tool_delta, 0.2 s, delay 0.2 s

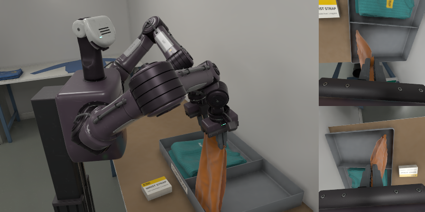R 194 493 762, 16 97 16, -93 20 -30, 3. L 155 492 883, 23 97 -3, 93 -21 30, 8. Base. Camera 1645, -2 40 92, 100 5 0

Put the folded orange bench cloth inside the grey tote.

R502469524502500500502 L503531524498500500498
